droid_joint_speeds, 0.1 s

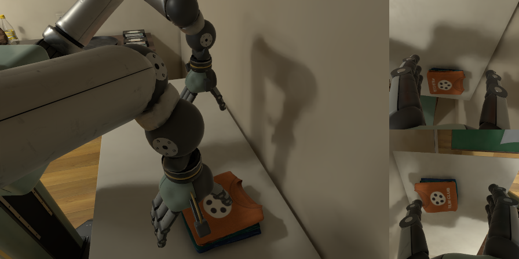R joints 137 38 -121 115 -71 28 -37, 495 -191 249, 9 4 -99, -93 -35 -10, 126, tips 0 -76 145, 23 74 147, 0 74 147, -23 74 146. L joints 135 27 -124 103 -71 35 0, 527 161 252, 2 0 -100, 94 33 2, 126, tips 0 75 145, 23 -74 147, 0 -74 147, -23 -74 147. Torso joints 636. Base. Camera 496 -426 666, 1 77 -64, 100 -2 -1

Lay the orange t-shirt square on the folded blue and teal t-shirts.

[0.04, 0.02, -0.01, -0.06, -0.05, 0.06, -0.09, 0.00, 0.000, 0.000, 0.000, 0.000, 0.000, 0.000, 0.000, 0.000, 0.000, 0.000, 0.000, 0.000, 0.01, 0.02, -0.10, -0.18, -0.06, 0.09, -0.25, 0.00, 0.000, 0.000, 0.000, 0.000, 0.000, 0.000, 0.000, 0.000, 0.000, 0.000, 0.000, 0.000, 0.000, 0.000, 0.000, 0.00]
